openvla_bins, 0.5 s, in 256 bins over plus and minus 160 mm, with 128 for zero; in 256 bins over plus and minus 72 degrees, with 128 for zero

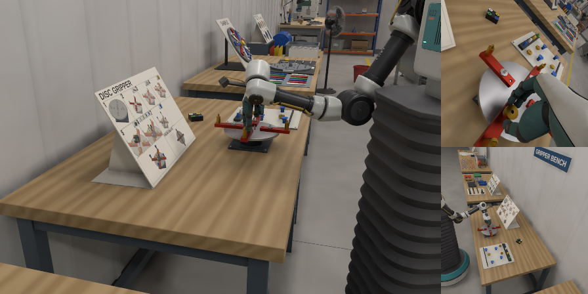R 95 -72 1331, -1 93 36, 0 -36 93, 27, tips 14 25 124, 23 66 125, 6 68 125, -10 43 56, -22 42 51. Base. Camera 1327, 1 -93 -36

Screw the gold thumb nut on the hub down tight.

128 128 128 129 28 89 81 128 128 128 128 129 128 128 128 129 128 126 134 128 127 133 128 128 128
